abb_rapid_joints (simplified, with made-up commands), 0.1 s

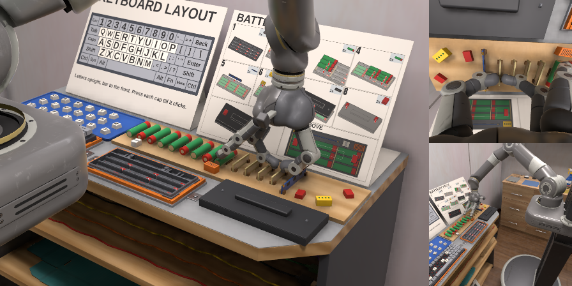R joints 31 60 32 89 -53 50 -84, 657 -89 34, 0 3 -100, 3 100 3, 4, tips 0 -15 158, 30 117 163, 0 12 160, -30 125 157. Torso joints 829. Base. Camera -289 -550 589, 76 49 -43, 55 -83 2
MoveAbsJ [31.2,60.3,31.6,88.8,-52.5,49.6,-84.3], v10, fine, tool0;
g_MoveTo 3.7;
Set_thumb [0.0,-14.9,157.7];
Set_index [30.3,117.4,163.4];
Set_middle [0.0,12.1,159.9];
Set_ring [-30.3,124.5,157.1];
Set_torso [828.6];
Set_base [0.0,0.0,0.0];

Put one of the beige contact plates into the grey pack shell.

MoveAbsJ [31.3,61.2,31.9,88.6,-53.8,49.4,-83.6], v60, fine, tool0;
g_MoveTo 4.5;
Set_thumb [0.0,-14.9,157.9];
Set_index [30.3,122.5,159.3];
Set_middle [0.0,12.8,160.0];
Set_ring [-30.3,124.9,157.3];
Set_base [0.2,0.0,0.0];
